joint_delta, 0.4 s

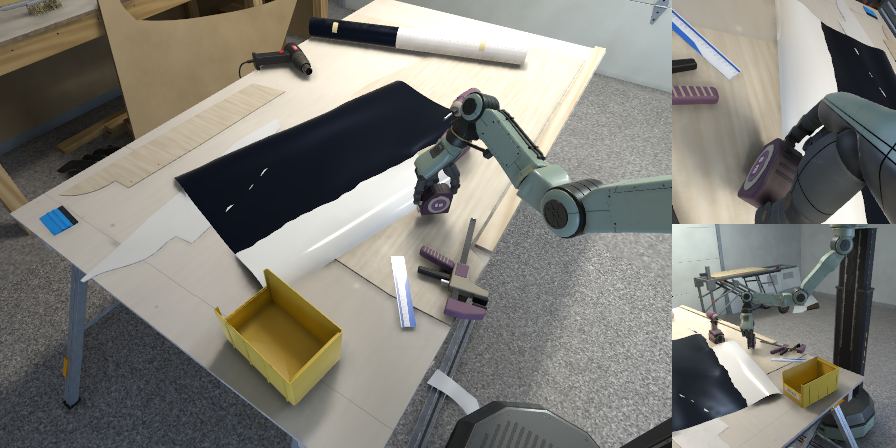R joints 36 37 62 24 -94 -76, 616 -302 93, -16 -15 -98, 72 66 -22, 57, tips 19 8 149, 20 113 152, 8 54 76, -14 51 67. Torso joints 717. Camera 357 564 892, 39 -56 -73, -82 -57 0

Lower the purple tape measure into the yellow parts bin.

R420513594458422669485t501523499i501478502m500500500r500500500
